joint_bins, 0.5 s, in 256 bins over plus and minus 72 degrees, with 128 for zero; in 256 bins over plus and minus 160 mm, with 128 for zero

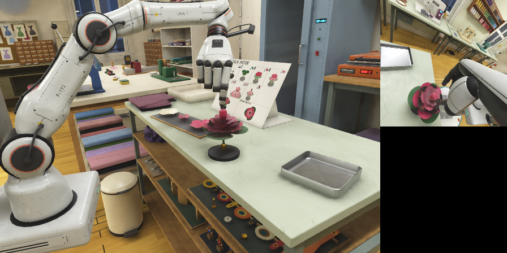R joints -18 32 57 -92 151 59, 628 66 207, -3 2 -100, -36 -93 -1, 30, tips 21 31 176, 22 102 178, 9 62 105, -14 57 94, -31 56 84. Torso joints 405. Base. Camera 364 -680 398, 19 92 -34, 97 -22 -6

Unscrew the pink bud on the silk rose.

126 129 128 127 127 132 56 128 128 128 128 128 128 128 128 128 128 128 128 128 128 128 128 128 128 128
